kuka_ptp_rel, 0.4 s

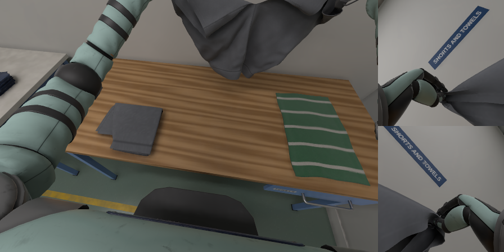R joints 63 44 -13 64 37 -36 27, 748 -363 1331, 82 -1 -57, 57 -1 82, 0, tips 14 36 103, 18 48 105, 4 49 106. L joints 70 30 -24 68 14 -49 56, 755 176 1332, 82 -1 -57, -57 1 -82, 0, tips 9 -40 101, 18 -45 104, 2 -48 106. Torso joints 357. Base. Head 8 55. Camera 82 9 1474, 54 8 -84, 14 -99 -1

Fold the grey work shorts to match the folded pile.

; hold
